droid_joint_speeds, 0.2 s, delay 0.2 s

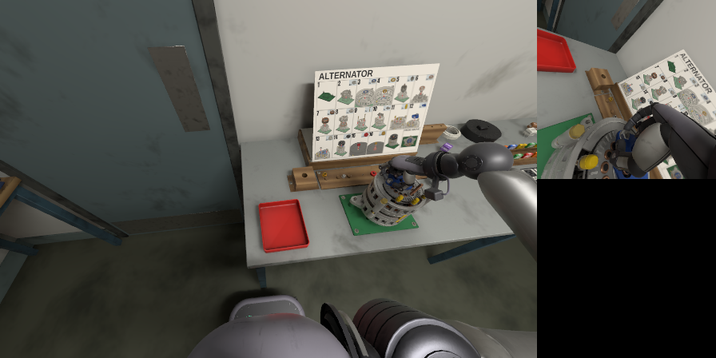R joints 107 105 80 113 -82 -63 -17, 397 -376 163, -2 -1 -100, 92 39 -2, 9, tips 14 24 90, 15 53 92, 6 38 53, -8 35 48. Torso joints 810. Base. Head -6 54. Camera 121 -10 613, 58 -6 -81, -10 -100 0

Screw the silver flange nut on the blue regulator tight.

[0.01, 0.01, -0.01, 0.00, 0.02, 0.00, -0.06, 0.96, 0.000, 0.012, -0.001, 0.004, 0.005, 0.000, 0.000, 0.000, 0.000, 0.000, 0.000, 0.000, 0.000, 0.000, 0.000, 0.00, 0.00, 0.00]
